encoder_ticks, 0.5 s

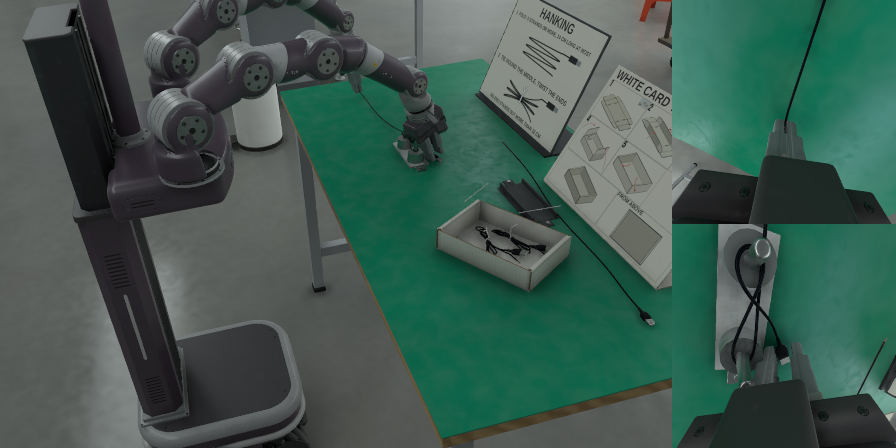R joints -18 67 15 43 1 36 -95, 656 11 23, 31 11 -94, 87 36 33, 20. L joints 27 60 15 54 0 38 -107, 580 458 37, 20 10 -97, -96 -17 -21, 2. Torso joints 687. Base. Camera 100 -1382 838, 17 81 -56, 97 -25 -7
1839,2810,2217,2532,2056,2457,972,20,2360,2727,2219,2660,2050,2485,833,2,687,0,0,2048

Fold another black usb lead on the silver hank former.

1891,2592,2263,2689,2047,2486,1042,20,2365,2674,2247,2723,2047,2486,927,0,687,0,0,2048
